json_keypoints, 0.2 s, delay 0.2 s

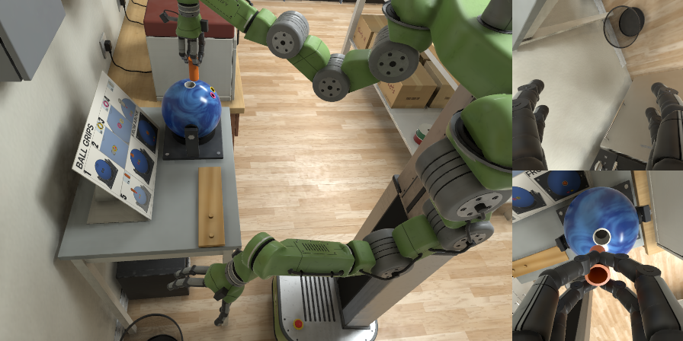R 608 -403 332, -1 1 -100, -22 -97 -1, 0, tips 20 -3 145, 18 8 145, -18 8 145, -18 -8 146. L 540 258 90, 57 8 -82, -77 41 -49, 126, tips 18 74 147, 18 -74 147, -18 -74 147, -18 74 147. Camera 475 542 933, -8 -64 -77, -100 2 9
{"right": {"points": [609.5, -404.9, 452.0, 610.4, -393.7, 332.1, 605.9, -413.2, 331.9], "thumb": [20.2, -3.2, 145.0], "index": [18.4, 8.2, 145.0], "middle": [-18.4, 8.3, 145.3], "ring": [-18.4, -8.0, 145.6]}, "left": {"points": [471.8, 249.2, 188.8, 483.8, 288.1, 54.4, 596.0, 228.6, 126.6], "thumb": [18.4, 74.0, 146.6], "index": [18.4, -74.0, 146.6], "middle": [-18.4, -74.0, 146.6], "ring": [-18.4, 74.1, 146.5]}}

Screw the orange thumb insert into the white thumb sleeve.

{"right": {"points": [612.2, -416.1, 437.9, 614.0, -405.4, 317.9, 610.0, -425.0, 317.8], "thumb": [18.2, 5.8, 141.0], "index": [18.4, -6.8, 139.1], "middle": [-18.4, -6.7, 139.3], "ring": [-18.4, 6.9, 138.5]}, "left": {"points": [471.3, 249.3, 188.8, 483.2, 288.0, 54.3, 595.5, 228.6, 126.5]}}
